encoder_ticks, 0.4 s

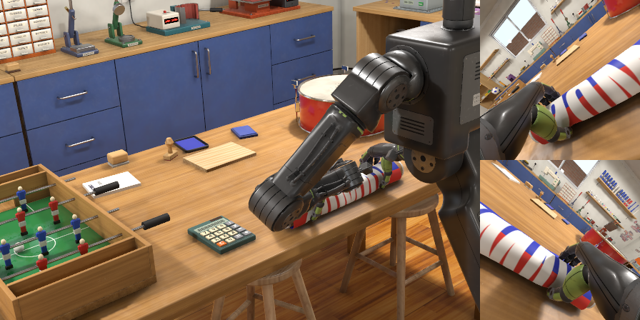R joints 19 44 -76 124 -29 -75 86, 365 -125 35, 34 1 -94, 94 2 34, 57, tips 15 8 125, 21 80 126, 3 80 126, -13 80 122, -27 78 109. L joints 19 45 -78 124 -30 -77 89, 361 142 31, 34 2 -94, -94 -2 -34, 56, tips 15 -11 125, 21 -81 126, 4 -82 125, -13 -81 121, -28 -80 109. Torso joints 456. Base. Camera -843 1207 851, 75 -54 -39, -60 -79 -6
2262,2544,1180,3456,1721,1195,3025,57,15,8,125,21,80,126,3,80,126,-13,80,122,-27,78,109,2265,2562,1161,3458,1708,1169,3057,56,15,-11,125,21,-81,126,4,-82,125,-13,-81,121,-28,-80,109,456,0,0,2048

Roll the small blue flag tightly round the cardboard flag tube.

2260,2543,1179,3453,1722,1196,3028,40,15,21,124,21,74,125,4,76,125,-13,77,122,-27,77,109,2261,2559,1160,3454,1704,1165,3062,40,16,-23,124,21,-75,125,4,-78,125,-13,-79,121,-28,-79,109,456,0,0,2048
